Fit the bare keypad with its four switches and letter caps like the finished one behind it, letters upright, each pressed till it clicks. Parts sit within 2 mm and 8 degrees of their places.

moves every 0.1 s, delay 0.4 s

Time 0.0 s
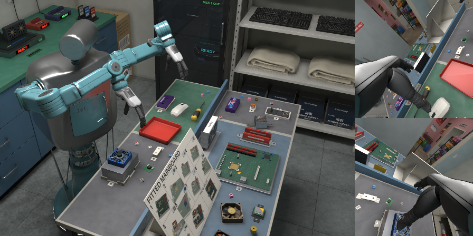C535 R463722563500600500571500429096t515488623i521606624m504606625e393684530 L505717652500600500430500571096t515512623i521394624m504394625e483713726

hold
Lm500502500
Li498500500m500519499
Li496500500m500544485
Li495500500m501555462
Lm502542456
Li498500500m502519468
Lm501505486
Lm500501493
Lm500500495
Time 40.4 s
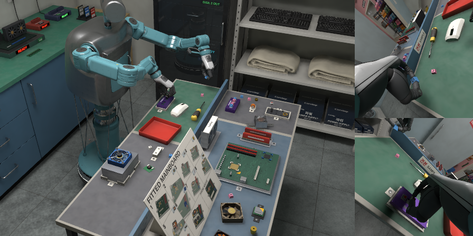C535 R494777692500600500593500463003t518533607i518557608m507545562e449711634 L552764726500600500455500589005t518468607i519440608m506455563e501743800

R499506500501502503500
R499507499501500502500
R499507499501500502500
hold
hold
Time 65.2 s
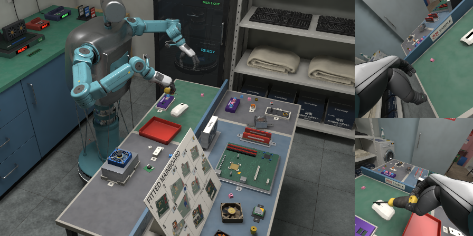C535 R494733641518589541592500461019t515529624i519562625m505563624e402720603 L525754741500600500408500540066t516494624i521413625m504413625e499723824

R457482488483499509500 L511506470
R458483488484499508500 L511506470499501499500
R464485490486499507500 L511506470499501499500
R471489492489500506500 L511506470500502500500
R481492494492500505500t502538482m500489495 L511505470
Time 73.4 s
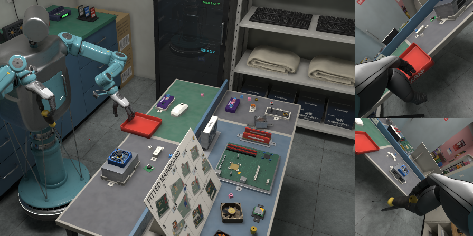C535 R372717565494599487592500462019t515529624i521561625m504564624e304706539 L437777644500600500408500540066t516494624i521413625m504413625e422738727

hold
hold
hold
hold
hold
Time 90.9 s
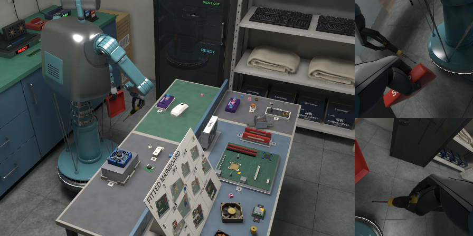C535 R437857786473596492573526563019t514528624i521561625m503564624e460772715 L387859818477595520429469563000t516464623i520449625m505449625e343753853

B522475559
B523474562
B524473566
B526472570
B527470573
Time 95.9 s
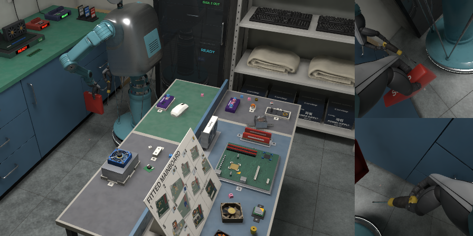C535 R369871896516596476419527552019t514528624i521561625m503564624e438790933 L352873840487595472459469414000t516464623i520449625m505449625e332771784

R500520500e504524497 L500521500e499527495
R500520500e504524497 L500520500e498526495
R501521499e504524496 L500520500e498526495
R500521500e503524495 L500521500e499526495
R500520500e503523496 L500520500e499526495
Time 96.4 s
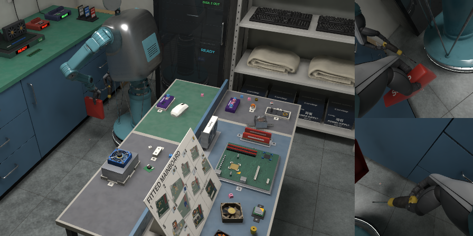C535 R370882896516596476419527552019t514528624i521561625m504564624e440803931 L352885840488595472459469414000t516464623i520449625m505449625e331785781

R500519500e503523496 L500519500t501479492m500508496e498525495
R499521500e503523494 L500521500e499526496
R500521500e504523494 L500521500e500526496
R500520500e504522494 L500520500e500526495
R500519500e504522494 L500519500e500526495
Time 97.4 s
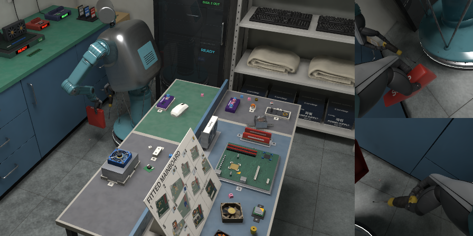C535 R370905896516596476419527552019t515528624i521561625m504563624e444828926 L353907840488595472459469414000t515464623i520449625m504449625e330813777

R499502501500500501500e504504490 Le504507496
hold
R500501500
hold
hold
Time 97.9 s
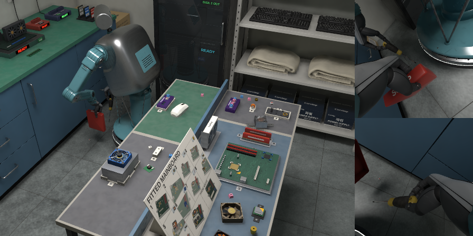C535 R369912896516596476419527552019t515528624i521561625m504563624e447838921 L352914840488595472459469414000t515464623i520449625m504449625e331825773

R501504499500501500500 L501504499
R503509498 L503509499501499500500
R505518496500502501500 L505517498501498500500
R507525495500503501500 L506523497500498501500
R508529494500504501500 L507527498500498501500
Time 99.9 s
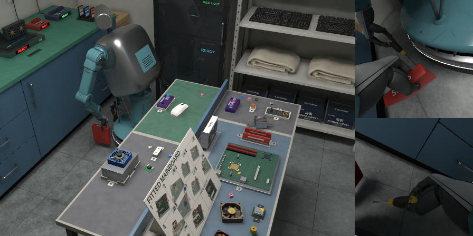C535 R377945890507596474426522564019t515528624i521561625m504563624e440841903 L360946837490595471469470410000t515464623i520449625m504449625e347837785

R499500498500499500500 L501501499499499501500
R497501497501497499500 L502502497499496501500
R495502494501494499500 L504504494498493500500
R493502491501492499500 L505505491497490500500
R493502491501492498500 L505505492498491501500
R494502493501493498500 L504504494498492501500
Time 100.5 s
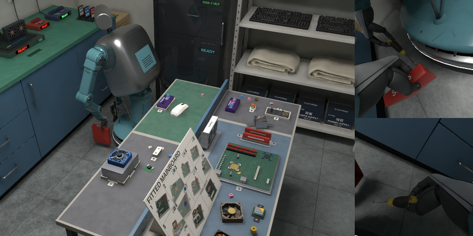C535 R377945889507596475426522563019t515528624i521561625m504563624e440841903 L361947837490595470470469410000t515464623i520449625m504449625e348837785

R495501495501495499500 L503503496499494500500
R498501496 L502501497499497500500
R498500498500499500500
L501500500
hold
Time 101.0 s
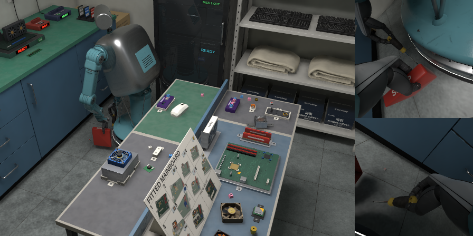C535 R374947886513597478419523553019t515528624i521561625m504563624e435842902 L363949833495594465484465408000t515464623i520449625m504449625e354839783

L500500500500499500500
hold
hold
hold
B503501499
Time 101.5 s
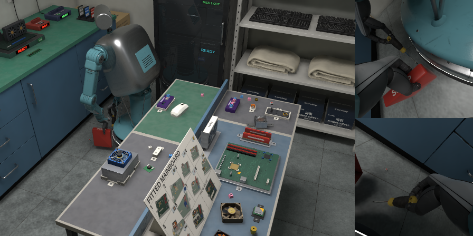C535 R374947885514597479418523552019t515528624i521561625m504563624e434842902 L364949832495594465486465408000t515464623i520449625m504449625e355839783

B513503497
B527506493
B540510488
B549512485
B555513484
B557514483
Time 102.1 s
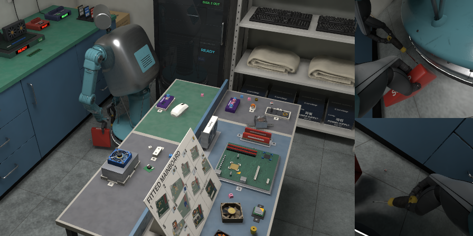C535 R370947886513597479418523553019t515528624i521561625m504563624e432842902 L360949834495593465486465408000t515464623i520449625m504449625e353839784

B556514483
B551513485
B542510488
B531507491
B518504494
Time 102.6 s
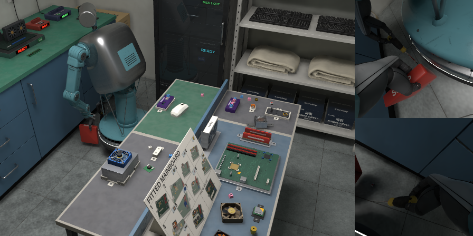C535 R348947895512597478421523557019t515528624i521561625m504563624e409842909 L334949843493593465481464408000t515464623i520449625m504449625e323839795

hold
hold
hold
hold
R500500500
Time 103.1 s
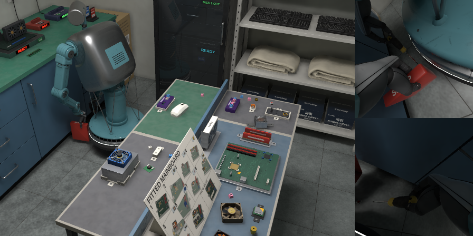C535 R329947904511597477424523560019t515528624i521561625m504563624e391842914 L314949853492593465477464409000t515464623i520449625m504449625e301839804

hold
Lt503479492
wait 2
L500500500
L500503501
L501505501
L501505501
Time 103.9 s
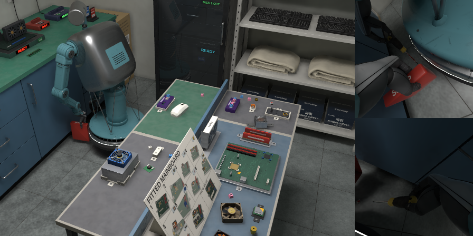C535 R330947903511597478424523560019t515528624i521561625m504563624e391842914 L314949852492593465477464409000t515464623i520449625m504449625e301839804

L500505501
L500505502
L500505501
L500505501
L500505502
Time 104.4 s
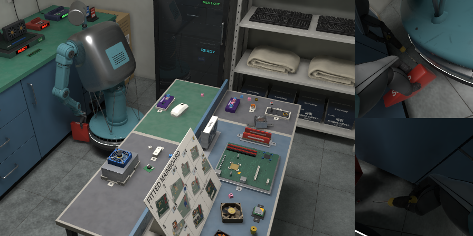C535 R330947903511597478424523560019t515528624i521561625m504563624e391842914 L314951852492593465477464409000t515464623i520449625m504449625e302840806

L500505502
L500506501
L501505501
L500504501
L500504500
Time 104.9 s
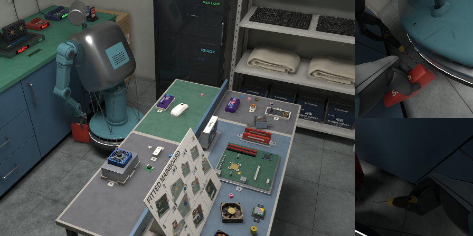C535 R330947903511597478424523560019t515528624i521561625m504563624e391842914 L315954853492594466477465409000t515464623i520449625m504449625e303840810

L500503501
L500502500
L500502500
L501502500
L500502500
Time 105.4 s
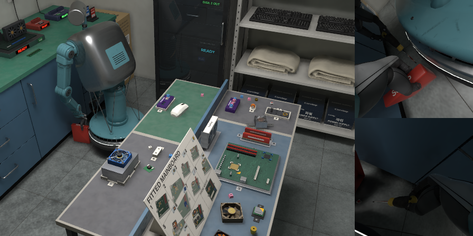C535 R330947903511597478424523560019t515528624i521561625m504563624e391842914 L314957854492593465477465409000t515464623i520449625m504449625e304841813

L500503500
hold
L500502500
L500502500
L500502500
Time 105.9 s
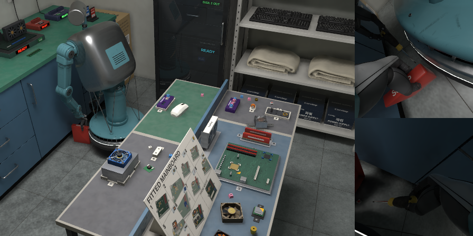C535 R330947903511597478424523560019t515528624i521561625m504563624e391842914 L315958854492593465477464409000t515464623i520449625m504449625e305841815

L500502500
L500502500
L500502500
L500499500
hold
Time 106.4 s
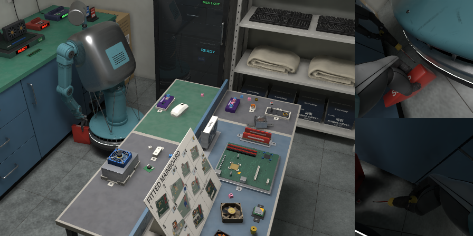C535 R330947903511597478424523560019t515528624i521561625m504563624e391842914 L315959854492593465477464409000t515464623i520449625m504449625e306841817

L500500499
hold
hold
hold
R500501500m500491497 L500500503
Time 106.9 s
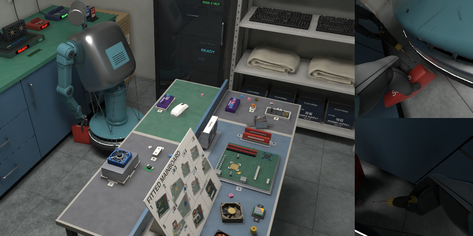C535 R330947903511597478424523560019t515528624i521561625m504563624e391842914 L315959854492593465477464409000t515464623i520449624m504449625e306841818

R500503499 L501500507
R499504497 L502500509t502478491
R499506497 L502500509
R500507497 L502500510
R500507496 L502500509
R499507496 L502500507
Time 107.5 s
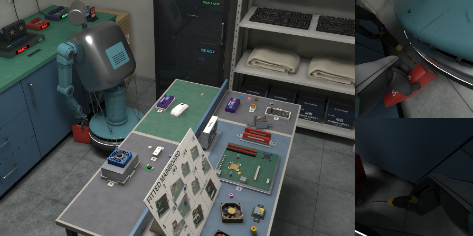C535 R330948903511597478424523560019t515528624i521561625m504564624e391842914 L315959856492593465477465409000t515464623i520449624m504449625e306842819

R499507496 L502500506
R499507496 L501500505
R500506497 L502500505
R499505497e490500502 L501500505
R500505497e491500504 L501500504501500500500
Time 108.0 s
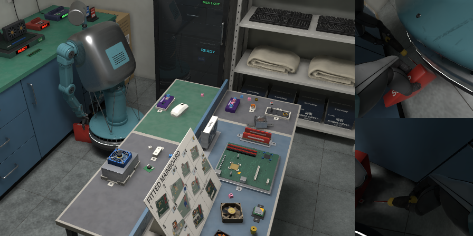C535 R329951901511597478424523560019t515528624i521561625m504564624e386842912 L316959860492593465477464409000t515464623i520449624m504449625e308842824

R500504498500499500500e492500503 L500501503
R500503498e494500502
Re495500502 L500501501
R500501500
R500501500
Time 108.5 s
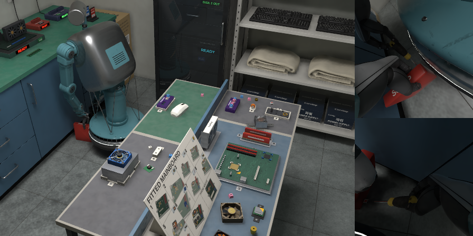C535 R329954900511597478424523560019t515528624i521561625m504564624e380842911 L317959862492594466477465409000t515464623i520449624m504449625e309841826

hold
hold
hold
R500500500
R502502501500501500500
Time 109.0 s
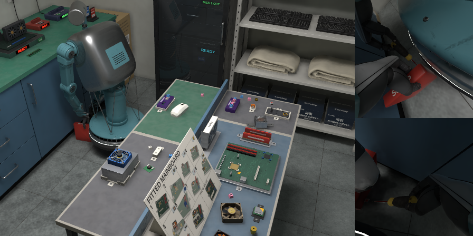C535 R329955899511597478423523560019t515528624i521561625m504564624e378842912 L317960863492594466477465409000t515464623i520449624m504449625e309841828

R502503501e496500504
R501503500
R500503501
R500502500
R500502500
R500502500
R499502500e491499502
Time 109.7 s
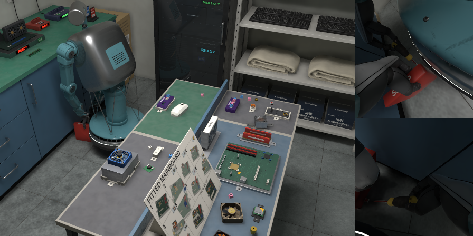C535 R329956899511597478424523560019t515528624i521561625m504564624e376842913 L317960863492594466477465409000t515464623i520449624m504449625e309841827

R499502500e491499503
hold
hold
hold
R500498496
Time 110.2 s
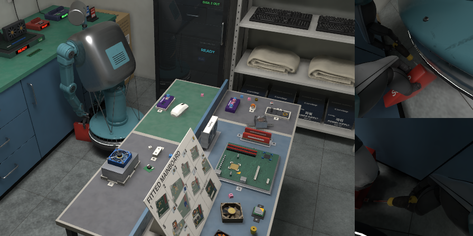C535 R329957899511597477424523560019t515528624i521561625m504564624e373842913 L317960863492594466477465409000t515464623i520449624m504449625e309841827

R499496493
R499497493500499501500
R498499495e496500501
R498501495499500500500e492499500
R498500495e493499497
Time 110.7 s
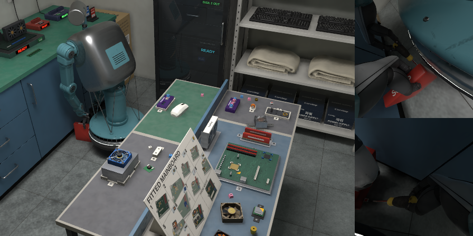C535 R329957899511597477424523560019t515528624i521561625m504564624e373842913 L317960863492594466477465409000t515464623i520449624m504449625e309841827

R498498492e497499497
R498497491e501500499
R498495491e504502502
R499494491e507502505
R500493496e509502509
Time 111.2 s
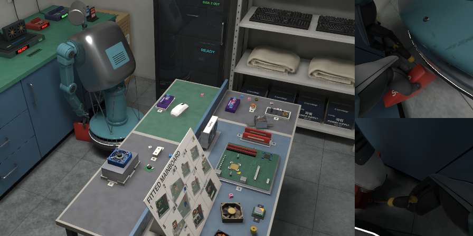C535 R328957896511597477423523560019t515528624i521561625m504564624e371841912 L317960863492594466477465409000t515464623i520449624m504449625e309841828

R501493500e510502512
R500498498e501501503
R499504493e490499492
R496504488e484498487
R496501488e486497488
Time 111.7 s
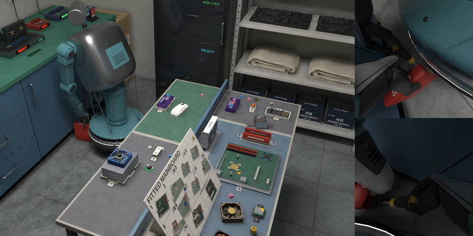C535 R328954893511597477423522560019t516528624i520561625m504563624e374842914 L317960863492594466477465409000t515464623i520449624m504449624e309841828

R497500492e491498492
Re497499497
hold
hold
R501498501
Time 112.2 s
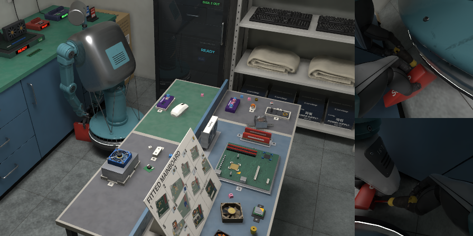C535 R327954889511597477423523560019t516528624i521561625m504563624e370841911 L317960863492594466477465409000t515464623i520449624m504449625e309841827

R501496503501500500500
R502492506e511504518
R502489508e515504525
R503486512
R504484515
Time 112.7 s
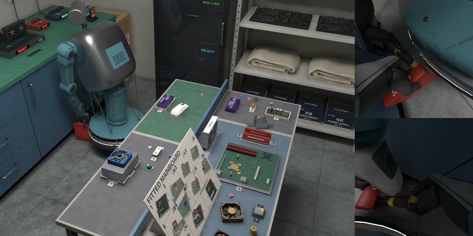C535 R327954888511597477423523560019t516528624i521561625m504563624e370841911 L317960863492594466477465409000t515464623i520449624m504449625e309841828

R505484518t503538483
R505486519
R505490517
R503494512
R502497507
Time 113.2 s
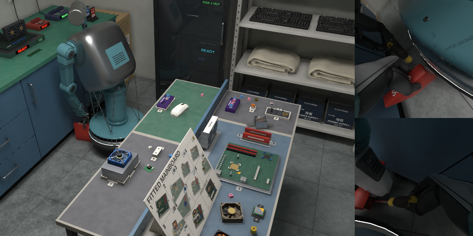C535 R328947893511597478423522560019t516528624i521561625m504563624e379843924 L317960863492594466477465409000t515464623i520449624m504449625e309841827

R501499504
hold
hold
R500499502499500499500 L499500498501501499500
R501497504 L498498495503501499500
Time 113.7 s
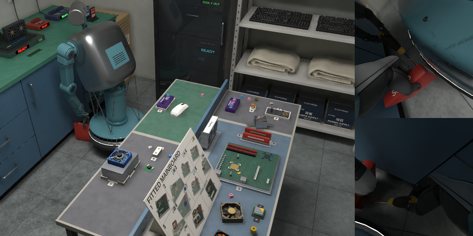C535 R330943901511597478423522560019t515528624i521561625m504563624e385842933 L317960863492594466477465409000t515464623i520449624m504449625e309841827

R503493508 L497495491506500498500
R505490510 L496491487509500498500
R507487513 L494487485511500497500
R509484515 L493483484513500496500
R510482518e514491524 L493477483514500496500
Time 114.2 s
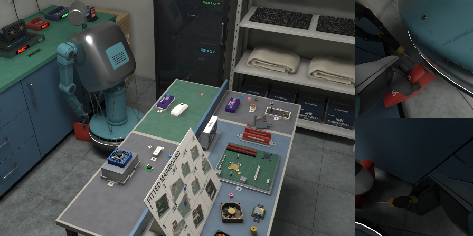C535 R330942902512597477423523560019t515528624i521561625m504563624e385841935 L316959862492594468476467409000t515464623i520449624m504449625e308841825

R510482518e513490525 L493472483514500497500
R510482518e513489523 L493468484513500497500
R510483517 L495467486511500497500
R508485516 L497467489509500497500
R507487513 L498469491508500498500
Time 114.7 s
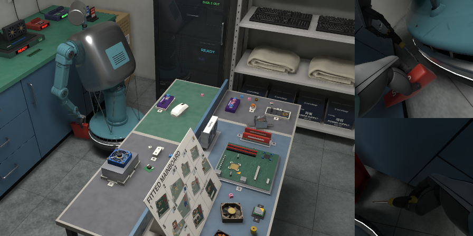C535 R334935909512597477423523560019t515528624i521561625m504563624e392838944 L314952855498599488475488404000t515464623i520449624m504449625e299839804

R505490509 L498474494506500498500
R504493507 L499481496503500499500
R502496505 L499488499
R501498503 L500494500
L500497500
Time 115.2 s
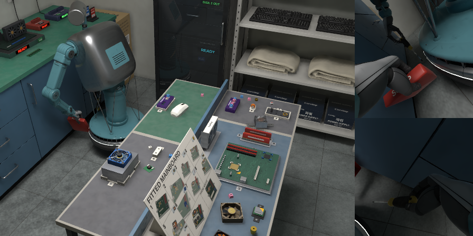C535 R339926918512597477423523560019t515528624i521561625m504563624e398833954 L312934849503600507475508404000t515464623i520449624m504449625e292829784

L500499500501500500500
R500499500
hold
hold
R500498500 L500498500
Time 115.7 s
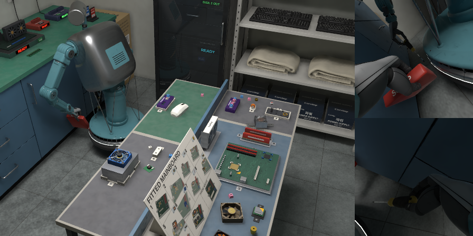C535 R340924920512597477423523560019t515528624i521561625m504563624e400831957 L311928848504599510475510404000t515464623i520449624m504449625e290825779

R499494500e508495492 L499493500e501493500
R499488501e512491487 L499488500e501488500
R500484500500500501500e512486486 L499484500e502484501
R500482500e511483487 L500482501e502481501
R500477500e511481487 L500477501500500501500e501477500
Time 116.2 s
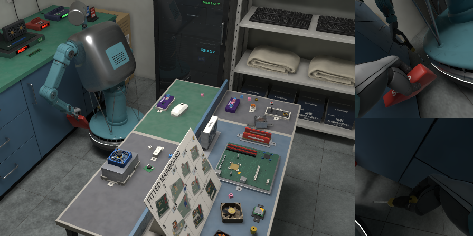C535 R340923920512597477423523560019t515528624i521561625m504563624e400831957 L311928848504599511475511404000t515464623i520449624m504449625e290825779

R500473500e511480489 L500473500e501475497
R500473500e510480490 L499473500e501475497
R500477500501500500500e508481491 L500477500e501477500
R500479500e506481491 L500479500e501478501
R500479500e505481492 L500479500e502478501
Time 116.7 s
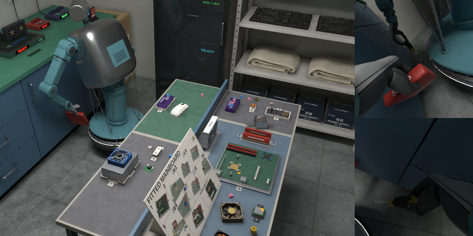C535 R339914921511597477423523560019t515528624i521561625m504563624e406823950 L311919848503599511475511404000t515464623i520449624m504449625e291816779

R500478500e505480492 L500478500e502478501
R500478500e505480492 L500478500e502477501
R500479500e505480492 L500479500e502478502
R500479500e505480492 L500479500e501477501
R500479500e504481493 L500479500e501478502
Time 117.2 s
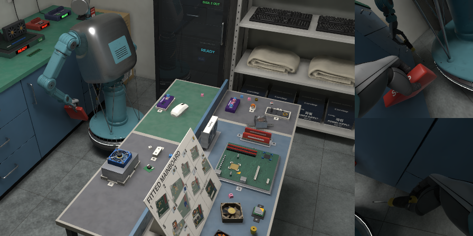C535 R339901921511597478423522560019t515528624i521561625m504563624e410813945 L310906848502599511475511404000t515464623i520449624m504449625e291804779

R500480500e504481493 L500480500e502478502
R500479500e504481493 L501479500e502478501
R500479500e504481493 L501479500e502478501
R500480500e503481493 L500480500e502478502
R500480500e503480493 L500479500e502478502
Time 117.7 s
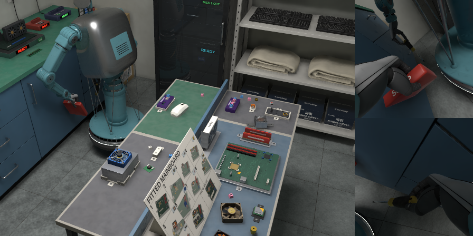C535 R339890921511597478423522560019t515528624i521561625m504563624e413802941 L310894848502599511475511404000t515464623i520449624m504449625e292791780

R500478500e504480493 L500478500e502477501
R501478499e504480493 L500478500e502477501
R501479499e503480493 L500479500e502478501
R500480500e503481493 L500479500e503478502
R500479500499500500500t505538483m500490496e503481493 L501479500e503478501
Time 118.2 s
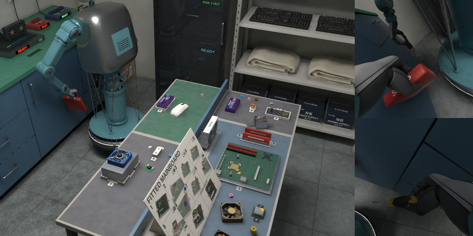C535 R339879921511597478423522560019t515528624i521561625m504563624e415792937 L311883848503599511475511404000t515464623i520449624m504449625e293780780

R500479500e503481493 L501479500e502478501
R500480500e502481492 L500480499e502479502
R501481500e502481492 L500480499500500499500e503479502
R501480500e503481491 L500479500e503478502
R501481499e502481490 L501481500e504479503
